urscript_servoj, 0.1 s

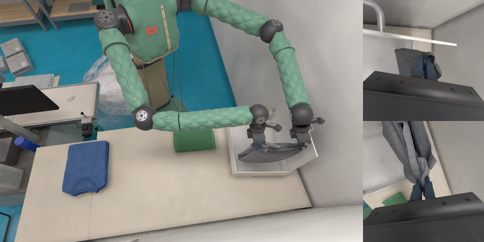R joints 76 15 -75 75 52 -86 4, 991 51 417, 42 -4 -91, 72 -59 36, 8. L joints 85 29 -88 64 63 -66 92, 1112 230 417, 50 7 -87, 69 -63 34, 6. Torso joints 926. Base. Camera 1054 -418 1313, -39 24 -89, 56 83 -3
servoj([1.3340, 0.2535, -1.3021, 1.3113, 0.8996, -1.4961, 0.0635]) # right
rq_move(236) # right
servoj([1.4809, 0.4995, -1.5319, 1.1112, 1.1065, -1.1530, 1.6042]) # left
rq_move(242) # left
set_torso([0.926])
set_base([0.000, 0.000, 0.0000])

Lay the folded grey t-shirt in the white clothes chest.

servoj([1.3366, 0.2512, -1.3106, 1.2966, 0.8971, -1.4811, 0.0558]) # right
rq_move(245) # right
servoj([1.4778, 0.4882, -1.5348, 1.0920, 1.0968, -1.1397, 1.6018]) # left
rq_move(245) # left
set_base([0.000, 0.000, 0.0001])
